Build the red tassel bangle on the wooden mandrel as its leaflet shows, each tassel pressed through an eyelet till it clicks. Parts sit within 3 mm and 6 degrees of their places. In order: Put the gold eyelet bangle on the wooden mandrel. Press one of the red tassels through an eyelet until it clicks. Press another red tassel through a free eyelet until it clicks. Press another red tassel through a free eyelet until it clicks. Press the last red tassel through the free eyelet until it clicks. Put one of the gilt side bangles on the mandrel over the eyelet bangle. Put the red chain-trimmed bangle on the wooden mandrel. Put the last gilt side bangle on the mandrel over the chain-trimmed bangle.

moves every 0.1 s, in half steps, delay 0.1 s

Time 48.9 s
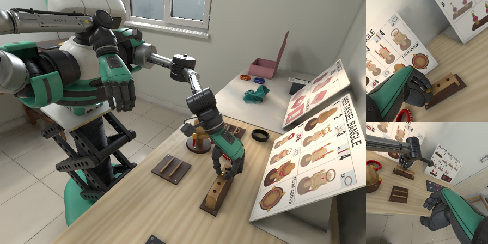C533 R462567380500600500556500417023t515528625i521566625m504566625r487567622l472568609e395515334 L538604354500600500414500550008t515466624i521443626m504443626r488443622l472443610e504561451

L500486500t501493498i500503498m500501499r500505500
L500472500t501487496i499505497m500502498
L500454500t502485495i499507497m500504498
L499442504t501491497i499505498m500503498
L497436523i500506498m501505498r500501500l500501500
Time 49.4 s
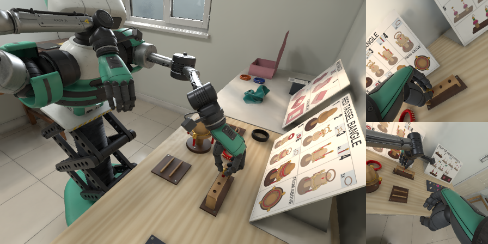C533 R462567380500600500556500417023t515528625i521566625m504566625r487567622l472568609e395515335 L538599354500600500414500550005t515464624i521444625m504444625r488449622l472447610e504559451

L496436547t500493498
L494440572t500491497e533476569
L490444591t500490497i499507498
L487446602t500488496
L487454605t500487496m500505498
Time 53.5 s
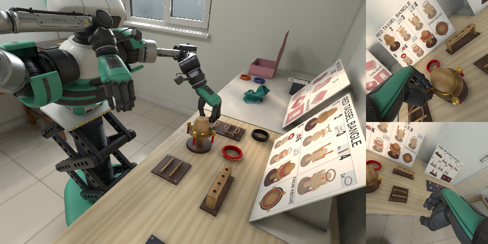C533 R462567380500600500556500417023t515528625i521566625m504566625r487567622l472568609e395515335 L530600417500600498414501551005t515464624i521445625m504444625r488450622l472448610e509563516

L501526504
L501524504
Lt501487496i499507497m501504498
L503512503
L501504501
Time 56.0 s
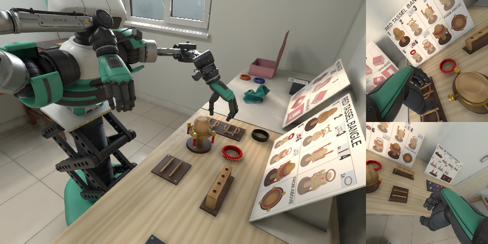C533 R462567380500600500556500417023t515528625i521566625m504566625r487567622l472568609e395515335 L546597424499600499409499542059t515491624i521416625m503417625r487419622l472416610e509562517

L563534530501488499500t500504500l500493498
L544530521501492499500m500499500
L527524512500494497500e499500501
L513516504
L504506501
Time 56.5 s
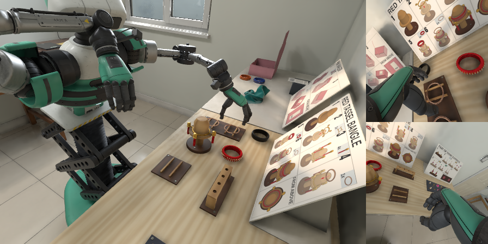C533 R462567380500600500556500417023t515528625i521566625m504566625r487567622l472568609e395515335 L561605430499600500405499533079t515500624i521407625m504406625r487405622l473406607e508564518

L499504501500500500500
hold
hold
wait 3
L500512500
L501526501
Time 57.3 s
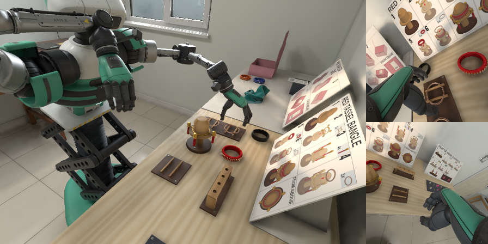C533 R462567380500600500556500417023t515528625i521566625m504566625r487567622l472568609e395515335 L561606431500600500405500532079t515500624i521407625m504406625r487405622l473406607e508564519

L501536501
L499538501
L497534500
L499526501
L500514500
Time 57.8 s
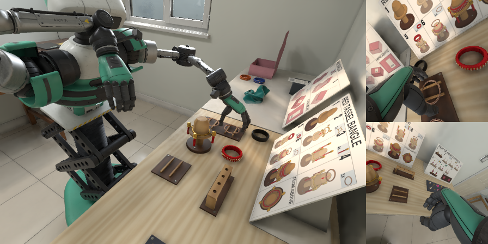C533 R462567380500600500556500417023t515528625i521566625m504566625r487567622l472568609e395515335 L561614431500600500405500532079t515500624i521407625m504406625r487405622l473406607e508566519

L500506500
hold
hold
hold
Lt500494500i500506500m500505500r500505500l500505502
Lt500488500i500511500m500511500r500510500
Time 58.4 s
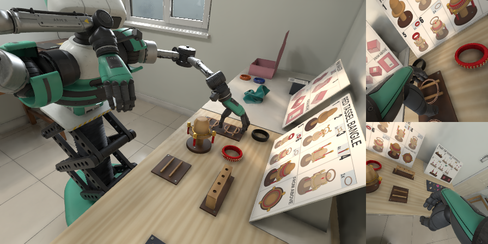C533 R462567380500600500556500417023t515528625i521566625m504566625r487567622l472568609e395515335 L561617431500600500405500532079t515500624i521407625m504406625r487406622l473406608e508567519

Lt500496500i500502500m500501500r500507500
Lt500492500i500504500m500502500r500507500l500505500
Lt500490500i499505500m500502499l500505500
Lt500490500
L500492500t501490500i500507500m500504500r500503500l499502500
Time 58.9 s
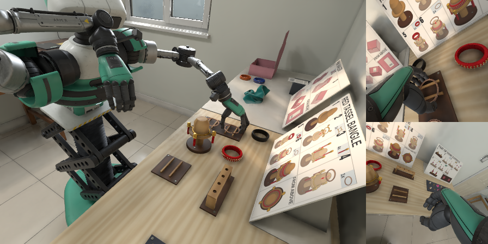C533 R462567380500600500556500417023t515528625i521566625m504566625r487567622l472568609e395515335 L561617431500600500405500532063t515491624i521414625m504412625r487417622l473416609e508567519

L500480500
L496462496500498500500i500507500
L484448490500494500500
L470434479500490500500
L453426468500486500500e514476472
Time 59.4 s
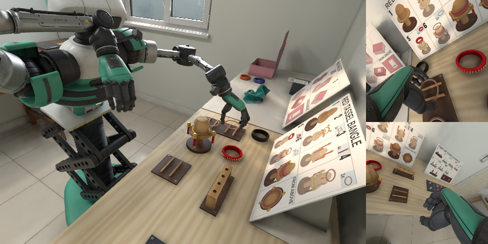C533 R462567380500600500556500417023t515528625i521566625m504566625r487567622l472568609e395515335 L560609430500600500404500529062t515491625i521414625m504413625r487419622l472417609e508566518

L440424458500484500500e518474459
L430426451501482501500e521474447
L426434450501480501500
L425436448501480501500
L422444446500480500500
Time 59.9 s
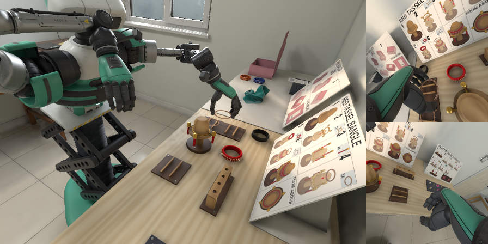C533 R462567380500600500556500417023t515528625i521566625m504566625r487567622l472568609e395515335 L544591419500600500401500514062t515491625i521414625m504413626r487419622l472417609e512560508

L420450444500482500500e510472418
L426468450501484501500e506462428
L437488458501488501500e501452445
L456508471501492501500e498462462
L476516482500496500500e497474480
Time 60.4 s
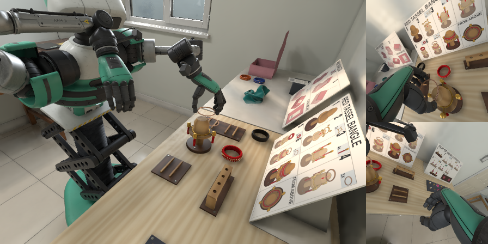C533 R462567380500600500556500417023t515528625i521566625m504566625r487567622l472568609e396515335 L526583406500600500400500500062t515491625i521414625m504413626r487419622l472417609e515552490

L490518493
L497510500
hold
hold
hold
L500510500500496500500e500496497
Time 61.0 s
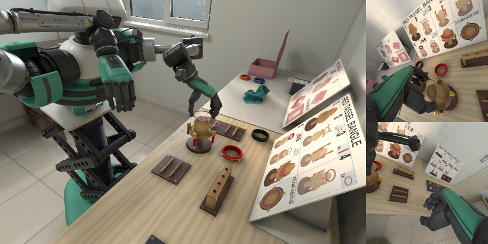C533 R462567380500600500556500417023t515528625i521566625m504566625r487567622l472568609e395515335 L524585405500600500400500499062t515491625i521414625m504413626r487419622l472417609e514549488

L499522499500494500500t499490499e500494497
L499530499500494500500e500494500
L500530500e500498503
L500530500
L500528500
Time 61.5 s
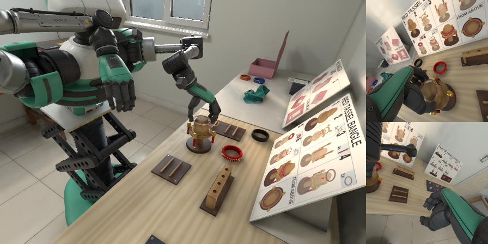C533 R462567380500600500556500417023t515528625i521566625m504566625r487567622l472568609e395515335 L524592405500600500400500496062t514491624i521414625m504413626r487419622l472417609e514548487

L500528500
L500530500t502491500
L500530500
L499524501
L499514501
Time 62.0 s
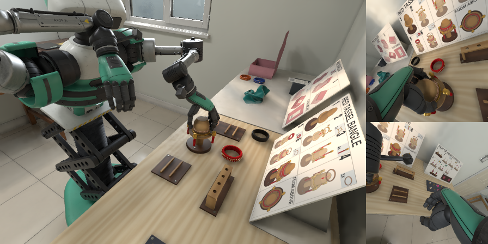C533 R462567380500600500556500417023t515528625i521566625m504566625r487567622l472568609e395515334 L524599405500600500400500496062t515491624i521414625m504413626r487419622l472417609e515552487

hold
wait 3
Lt500493500i499505500m500502500
Lt500498500i500502500m500501500
Lt500501500i500499500m500499500r500499500l500499500
Lt500501500i500498500m500498500r500498500l500498500
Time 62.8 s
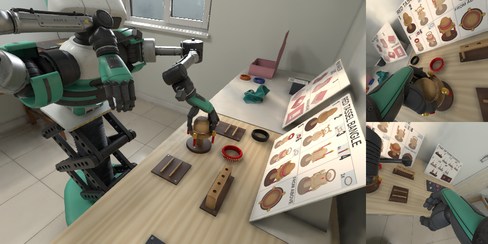C533 R462567380500600500556500417023t515528625i521566625m504566625r487567622l472568609e395515335 L524600405500600500400500496063t515491625i521414625m504413626r487419622l472417609e515553487

Lt500502500i500498500m500498500r500497500l500497500
Lt500502500i500498500m500497500r500497500
Lt500506500i500495500m500495500r500493500l501496500
Lt500511500i500490500m500490500r500485500l501490497
Lt500513500m500489500r500485499l500488496
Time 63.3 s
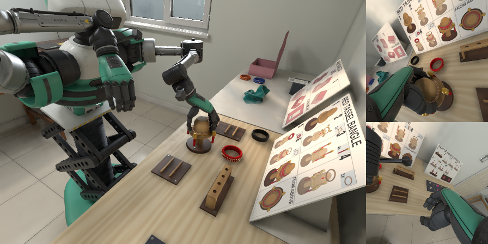C533 R462567380500600500556500417023t515528625i521566625m504566625r487567622l472568609e395515335 L524600405500600500400500496071t515495625i521410625m504409626r487415622l472413609e515552487

Li500493500m500493500r500489499l500491496
Li500496500l499493497
hold
L500498500
L500484500
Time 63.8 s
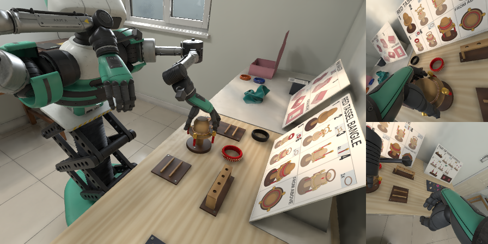C533 R462567380500600500556500417023t515528625i521566625m504566625r487567622l472568609e395515335 L524600405500600500400500496094t515508624i521399625m504399626r487399621l472400605e515552487

L501464499
L508438497500496500500e497470494
L520422491500492500500e496462487
L552430478500488500500e494466475
L580460467500486500500
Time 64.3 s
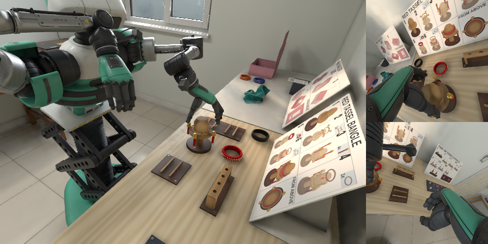C533 R462567380500600500556500417023t515528625i521566625m504566625r487567622l472568609e395515335 L525592404500600500400500494094t515508624i521399625m504399626r487399621l472399604e514547486

L596498459500484500500
L594532461500484500500
L585560465499486499500
L570576471499486499500
L549578481500488497500e494530466
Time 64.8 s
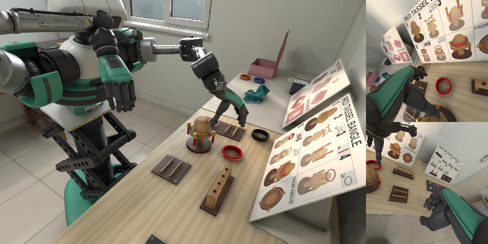C533 R462567380500600500556500417023t515528625i521566625m504566625r487567622l472568609e395515335 L547590395499600500402499480094t515508624i521399625m504399626r487399621l472399604e513548475

L530572490500492497500e497526477
L513556496
L504538499499496499500
L501518499
hold
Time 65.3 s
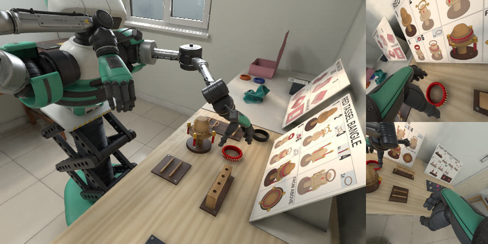C533 R462567380500600500556500417023t515528625i521566625m504566625r487567622l472568609e395515335 L555606392499600500404499474094t515508624i521399625m504399626r487399621l472399604e512555469

hold
hold
L500516503
L499532504
L499544504
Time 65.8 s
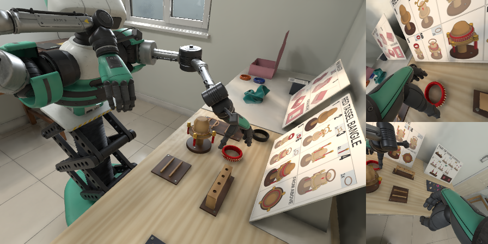C533 R462567380500600500556500417023t515528625i521566625m504566625r487567622l472568609e395515334 L555608392500600500404500473094t515508624i521399625m504399626r487399621l472399604e512556469

L499542504
L500538503
L499532501
L500518500
hold
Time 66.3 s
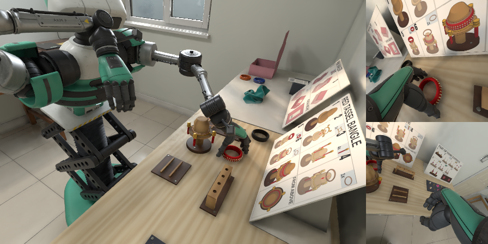C533 R462567380500600500556500417023t515528625i521566625m504566625r487567622l472568609e395515334 L555618393500600500404500473094t515508624i521399625m504399626r487399621l472399604e512561469

hold
L500500500500502500500t500497500i500503500m500502500r500504500l500502501
Lt500492500i500508500m500508500r500509500l500507503
Lt500489500i500511500m500511500r500513500l501509504
Lt500490500i500510500m500512500r500506500l501508503
Lt500498500i499500500m501500500r500502500l500503501
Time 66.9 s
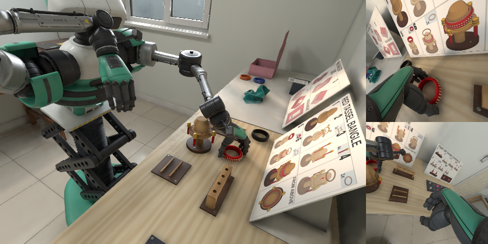C533 R462567380500600500556500417023t515528625i521566625m504566625r487567622l472568609e395515335 L555618393500600500403500474079t515500625i521407626m504405625r487408621l472406607e512561469

Lt500492501i499502501m500498500
Lt500484501i499506501m500499500
Lt500484501i500509501m500502500
L500498500t501485500i500512500m500505500r500502500l500501501
L500486500
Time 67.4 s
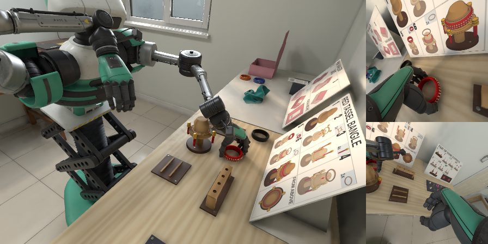C533 R462567380500600500556500417023t515528625i521566625m504566625r487567622l472568609e395515334 L555618393500600500403500474075t515496625i521407626m504406625r487410621l472409608e512561469

L500468500e500480503
L499444501500504500500t501485500e503468508
L493424504500508500500e504462516
L480406509500512500500e506460525
L469394512500514500500e505454532
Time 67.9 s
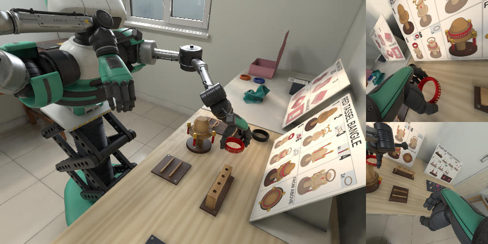C533 R462567380500600500556500417023t515528625i521566625m504566625r487567622l472568609e395515334 L554609393500600500403500476075t515497625i521408625m504407625r487412621l472410609e512556471

L449398520500518500500e505456541
L434410528500520500500e503460545
L418428532500518500500
L410446535501516501500
L414470533501514501500
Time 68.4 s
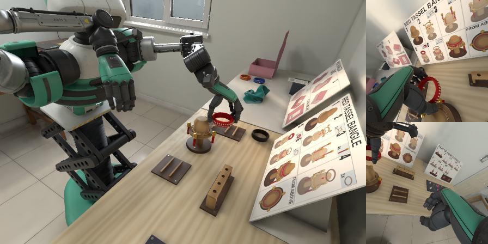C533 R462567380500600500556500417023t515528625i521566625m504566625r487567622l472568609e395515335 L538584399501600499400501492075t515497625i521408625m504407625r487412621l472410609e513546482

L427488529501512501500
L449506520e500496517
L468514513501504501500
L484512504
hold
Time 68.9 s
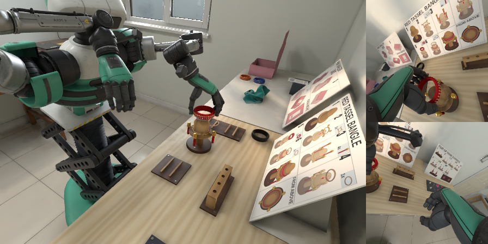C533 R462567380500600500556500417023t515528625i521566625m504566625r487567622l472568609e395515334 L524583405501600500400501500075t515497625i521408625m504407625r487412621l472410609e514544488

hold
hold
L497510500504496501500
L496522499507494501500e498494484
L496532499506494500500e497488486
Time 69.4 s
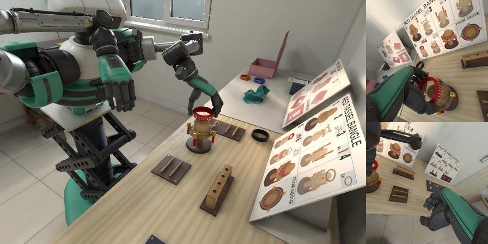C533 R462567380500600500556500417023t515528625i521566625m504566625r487567622l472568609e395515335 L524585405500600502400500498075t515497625i521408625m504407625r487412621l472410609e514545488

L499532499503496500500e499492493
L499530499
L500526500
L500526500
L499530501
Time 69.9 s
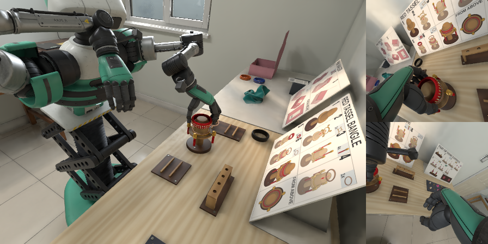C533 R462567380500600500556500417023t515528625i521566625m504566625r487567622l472568609e395515335 L524593405500600504400500496075t515497625i521408625m504407625r487412621l472410609e514545486

L499530501
L499526501
hold
L499504499
hold
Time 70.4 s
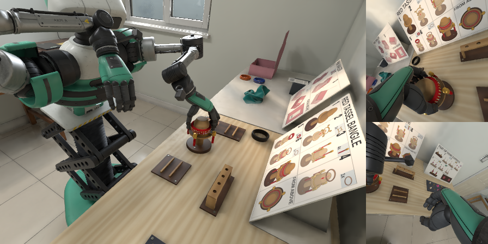C533 R462567380500600500556500417023t515528625i521566625m504566625r487567622l472568609e395515335 L524598405500600504400500496075t515497625i521408625m504407625r487412621l472410609e514548486

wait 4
L499498499
hold
hold
Lt501492501i500505501m500502500
Lt501500500i501500500m500501500
Lt500501500i500499500m500499500r500499500l500499500
Lt500502500i500499500m500498500r500498500l500498499
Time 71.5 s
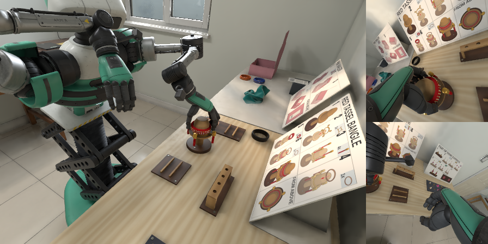C533 R462567380500600500556500417023t515528625i521566625m504566625r487567622l472568609e395515335 L523598405500600504400500496077t515498625i521406625m504406625r487412621l472410609e514548485

Lt500502500i500498500m500498500r500497500l500497499
Lt500503500i500498500m500497500r500496500
Li500498500l499495498
Lt500503500i500498500r500493500l500493497
L500492500
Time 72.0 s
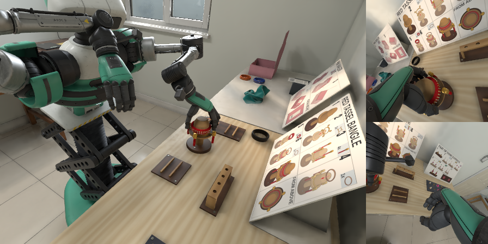C533 R462567380500600500556500417023t515528625i521566625m504566625r487567622l472568609e395515335 L523598404500600504400500496083t515501625i521403625m503403626r487407621l472407608e514548485

L500478500t500502500l500496498
L500460500
L499446501
L499446501e496474501
L500458500e496478499
